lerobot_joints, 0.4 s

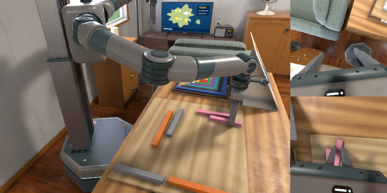R joints 78 53 -83 70 -96 85 45, 684 -497 29, 0 -1 -100, -47 -88 1, 21. L joints 107 68 -78 125 112 -108 62, 433 360 293, 0 0 -100, 0 -100 0, 128. Torso joints 581. Base. Camera 276 -1203 595, 5 86 -51, 100 -7 -3
{"right_j1.pos": 78.4, "right_j2.pos": 52.7, "right_j3.pos": -83.5, "right_j4.pos": 69.5, "right_j5.pos": -96.0, "right_j6.pos": 84.9, "right_j7.pos": 44.8, "right_grip.pos": 17, "left_j1.pos": 106.6, "left_j2.pos": 67.7, "left_j3.pos": -78.1, "left_j4.pos": 125.2, "left_j5.pos": 111.6, "left_j6.pos": -108.1, "left_j7.pos": 61.7, "left_grip.pos": 100, "t1.pos": 581.0, "forward.pos": 0.0, "left.pos": 0.0, "turn_left.pos": 0.0}

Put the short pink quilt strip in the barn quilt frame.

{"right_j1.pos": 81.3, "right_j2.pos": 53.4, "right_j3.pos": -82.8, "right_j4.pos": 71.2, "right_j5.pos": -95.5, "right_j6.pos": 88.3, "right_j7.pos": 45.7, "right_grip.pos": 14, "left_j1.pos": 106.6, "left_j2.pos": 67.7, "left_j3.pos": -78.1, "left_j4.pos": 125.3, "left_j5.pos": 111.6, "left_j6.pos": -108.1, "left_j7.pos": 61.7, "left_grip.pos": 100, "t1.pos": 581.0, "forward.pos": 0.1, "left.pos": 0.0, "turn_left.pos": 0.0}
